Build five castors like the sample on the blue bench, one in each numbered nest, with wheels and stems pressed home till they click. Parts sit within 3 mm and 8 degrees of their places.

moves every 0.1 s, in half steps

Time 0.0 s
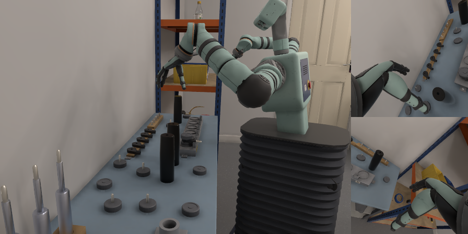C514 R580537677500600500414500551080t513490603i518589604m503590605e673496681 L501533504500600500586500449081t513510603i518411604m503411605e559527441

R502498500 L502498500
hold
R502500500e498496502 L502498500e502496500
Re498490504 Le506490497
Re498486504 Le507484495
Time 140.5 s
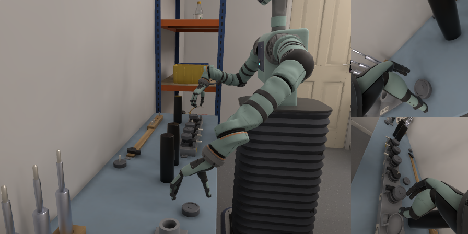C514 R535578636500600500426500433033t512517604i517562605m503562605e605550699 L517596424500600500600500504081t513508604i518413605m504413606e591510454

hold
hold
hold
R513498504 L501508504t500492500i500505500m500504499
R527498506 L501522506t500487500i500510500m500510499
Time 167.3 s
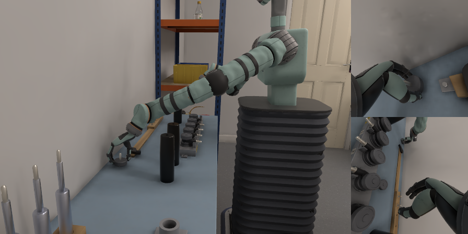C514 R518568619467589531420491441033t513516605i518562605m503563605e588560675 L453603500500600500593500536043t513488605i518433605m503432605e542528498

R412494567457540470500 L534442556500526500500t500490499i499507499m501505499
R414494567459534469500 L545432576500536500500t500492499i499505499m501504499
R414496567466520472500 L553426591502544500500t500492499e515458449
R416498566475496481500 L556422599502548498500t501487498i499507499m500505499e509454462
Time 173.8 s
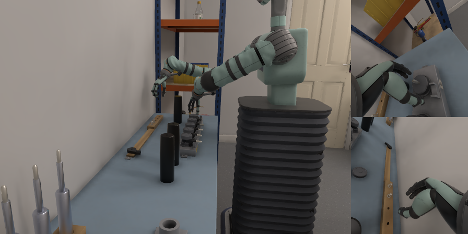C514 R480567646500600499426500433033t513516605i518562605m503563605e565539676 L529590644500600500545500411065t513499605i518422606m503422606e543534551

R501496494 L460458431500458500500e476492445
R497496482500506500500 L445470409500444500500
R491498465500512500500 L436480392500436500500
R482500444502520502500 L433488386500434500500
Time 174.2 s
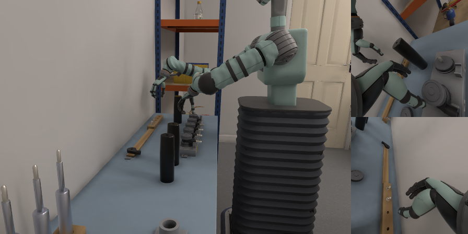C514 R478568641501600499422500438033t513516605i518562605m503563605e564540674 L517584623500600501578500438070t513502605i518420606m503419605e539535536

R476508427502530502500 L434494388498434500500
R475530421500538500500 L434498392498434500500e505508449
R478554426500540500500 L434500392498436500500e503504453
R484572444500538502500 L434500392498440500500e505502453
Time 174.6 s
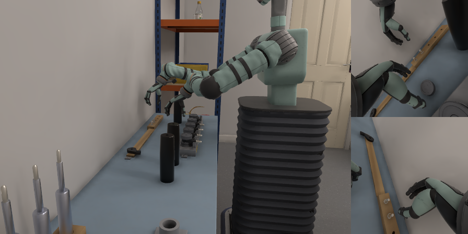C514 R472577625501600500408501462033t513516605i518562605m503563605e561541662 L502584599500600501598500482070t513502605i518420606m503419605e540537523

R488578461500534502500 L434498392498448500500e505498453
R494560475500524502500 L436498392498462500500e505490447
R500540484500516502500 L436498392498476502500e504484441
R501520494 L436498392e503478437
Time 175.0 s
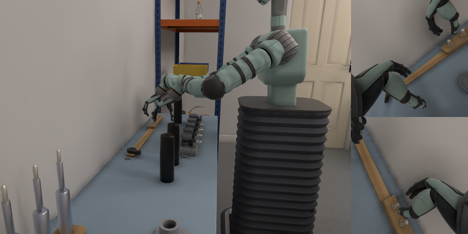C514 R471589620501600499403501478033t513516605i518562605m503563605e561544654 L487584575500600500600500507070t513502605i518420606m503419605e541535510

R502504498502502502500 L434498392e505474437
L432498390500500500500e506472443
L431498386e507472451
L434504390
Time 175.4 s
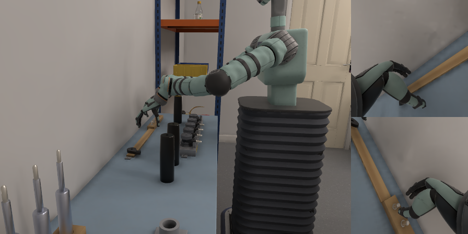C514 R470590620500600500402500478033t513516605i518562605m503563605e561544653 L472585550500600500600500507070t513502605i518420606m503419605e543529497

L439514397
L445528411
L453536424
L468530444
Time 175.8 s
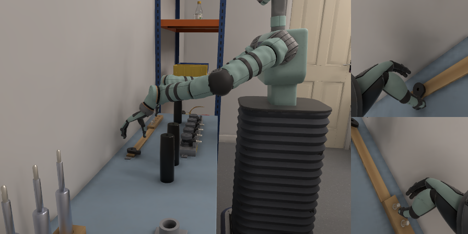C514 R470590620500600501402500478033t513516605i518562605m503563605e561544653 L460592531500600500600500507070t513502605i518420606m503419605e544528494

L481520466
L494508487
L502500498
hold
hold
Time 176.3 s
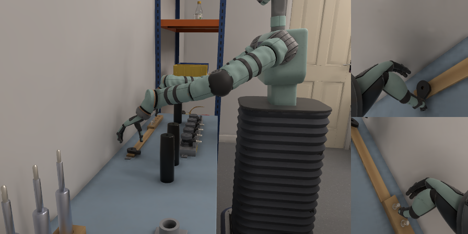C514 R470590620500600501402500478033t513516605i518562605m503563605e561544653 L458594528500600500600500507070t513502605i518420606m503419605e544528494

hold
hold
R503496504 L503496506
hold
L505496505
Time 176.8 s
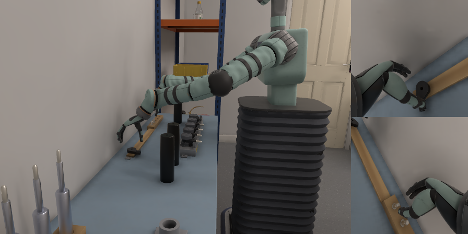C514 R470590620500600501402500478033t513516605i518562605m503563605e561544654 L458594528500600500600500507070t513502605i518420606m503419605e544529495

L505496503
hold
hold
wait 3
R504510501498502500500t500505500i500496500m500495500
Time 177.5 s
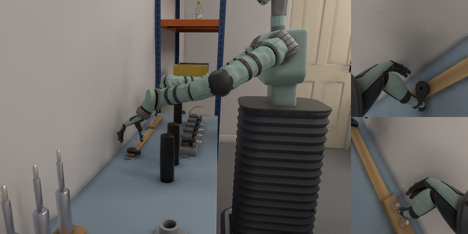C514 R470590620500600500402500478033t513516605i518562605m503562605e561544654 L458594529500600500600500507070t513502605i518420606m503419605e544529495

R504524499
R504534497t500505500i500496500m500495500
R504540499t500505500i500496500m500495500
R504530501t500504500i500496500m500495500
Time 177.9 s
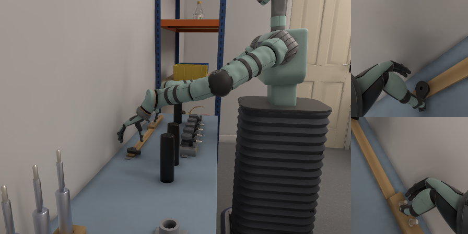C514 R471598620500600500402500479021t513523605i518557605m503556605e562545652 L458594529500600500600500507070t513502605i518420606m503419605e544529495

R504516501t500504500i500496500m500495500
R504506499t500504500i500496500m500495500
Rt500505500i500496500m500495500
Rt500505500i500495500m500495500
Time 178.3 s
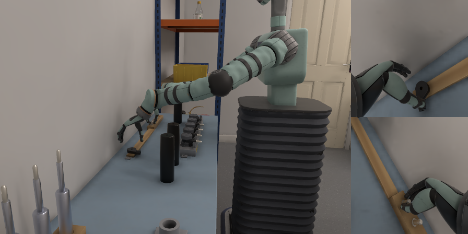C514 R471600620500600500402500479010t513528605i518552605m503550605e562545651 L458594529500600500600500507070t513502605i518420606m503419605e544529495

Rt500505500i500495500
Rt500502500i500499500m500499500
Rt500506498i500498499m500498499
Rt500504498
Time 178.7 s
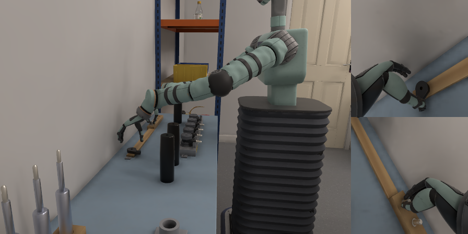C514 R471600620500600500402500479004t513531604i518548605m503548605e562545651 L458594529500600500600500507070t513502605i518420606m503419605e544529495

Ri500498500m500497499
Ri500498500
R502494502
R502488502t499504499m501497499
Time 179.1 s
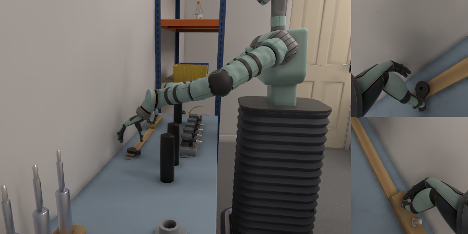C514 R471600620500600500402500479003t514531604i518547605m503547605e562545651 L458594529500600500600500507070t513502605i518420606m503419605e544529495

R504480501
R504470501
R506460501
R518450501
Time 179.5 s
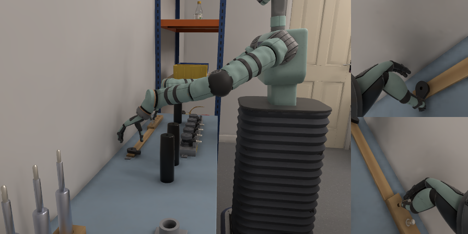C514 R471593620500600500402500479003t513531604i518547605m504548606e562545653 L458594529500600500600500507070t513502605i518420606m503419605e544529495

R535448501e516514530
R561446500m500496498
R585446500502498500500t499505499i499498499
R598452508507492505500
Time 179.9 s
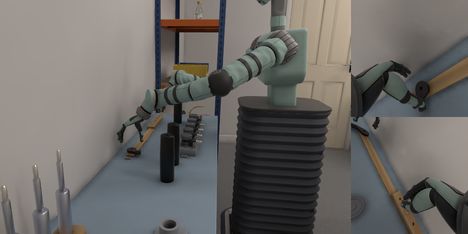C514 R486582620498600501403498478003t513531604i518547605m503547605e570552660 L458594529500600500600500507070t513502605i518420606m503419605e544529494

R600462518516486510500
R589476530526478514500i500498499
R578490538533470522500
R576498536538464525500
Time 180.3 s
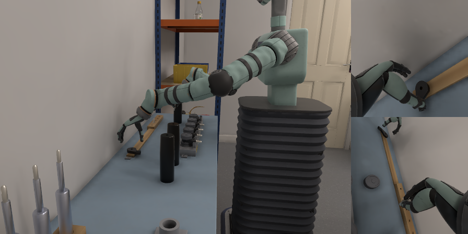C514 R504577627481596520409491459003t513531604i517547604m503547605e585559672 L459594529500600500600500507070t513502605i518420606m503419605e544529495

R577500528542462526500
R582502509545460530500
R589504489547456532500
R594504477549456531500e554492543 L502496500
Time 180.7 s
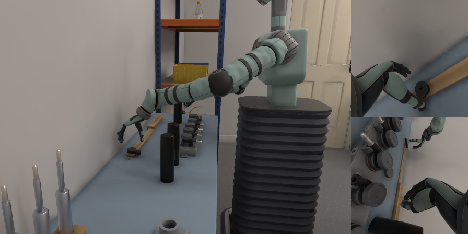C514 R521578629450577540430491429003t513531604i517547604m503547605e600560685 L459594529500600500600500507070t513502605i518420606m503419605e544529495

R595504470547458532500e547490536
R590504467545458532500e541490531
R585506470545460530500e534490526
R579512475543462530500e528486524
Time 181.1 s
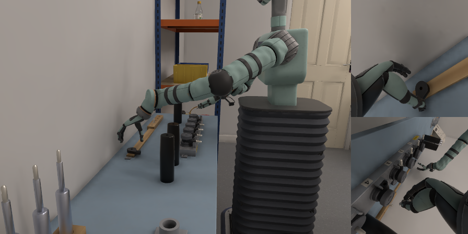C514 R540578622422547541456505411003t513531604i517547604m503547605e609558692 L458594529500600500600500507070t513502605i518420606m503419605e544529495

R570520478543462530500e518482526
R552538485545460530500
R535558491545460530500
R518570499540462529500
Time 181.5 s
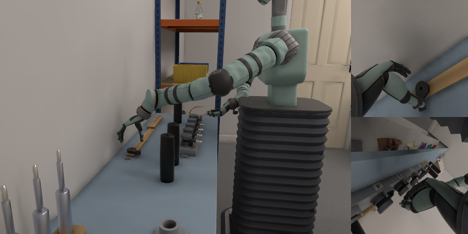C514 R550587618404514525480528406003t513531604i517547604m503547605e611554697 L459594529500600500600500507070t513502605i518420606m503419605e544529495

R506570503536466525500
R503552504527476516500e476492501 L502496500
R502528502516486510500
R502512502
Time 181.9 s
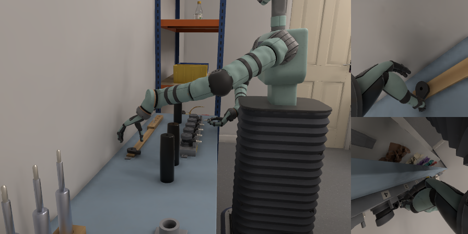C514 R550597618401499510490542410003t513531604i517547604m503547605e608552698 L458594529500600500600500507070t513502605i518420606m503419605e544528495

R500502500502498500500t499503499i500499500m500497499
hold
hold
R502496502i500499500
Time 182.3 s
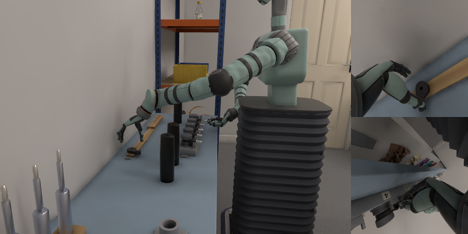C514 R550597618400499510491542410003t513531604i518547605m503547605e607552698 L458594529500600500600500507070t513502605i518420606m503419605e544529495

hold
hold
hold
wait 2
R500498498
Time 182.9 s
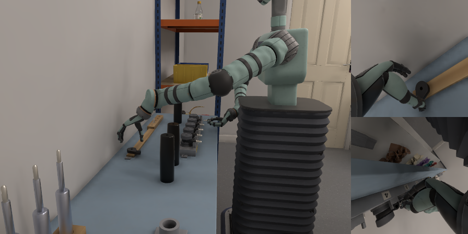C514 R550597619401499510491542410003t513531604i518547605m503547605e607552698 L458594529500600500600500507070t513502605i518420606m503419605e544529495

hold
hold
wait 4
R494496503
R489496506
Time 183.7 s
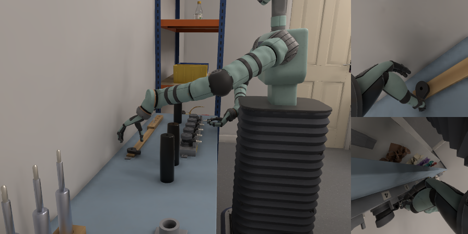C514 R549597619401499510491542410003t513531604i518547605m503547605e607552698 L458594529500600500600500507070t513502605i518420606m503419605e544529495

R489496506
R490498503
R490498501
R488496502
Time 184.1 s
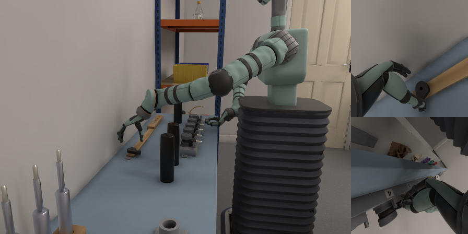C514 R546597619401499510491542410003t513531604i518547605m503547605e606551698 L458594529500600500600500507070t513502605i518420606m503419605e544529495

R482498503
R478498503
R486498502
hold
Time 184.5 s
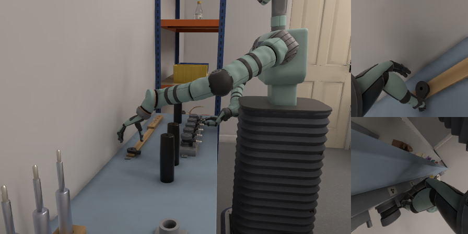C514 R542597620400499510491542410003t513531604i518547605m503547605e603551698 L458594529500600500600500507070t513502605i518420606m503419605e544529495

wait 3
Rt499502499m500498499
Rt501500500i500499500m500499500
Rt500499500i500501500m500501500
Rt500498500i500502500m500502500
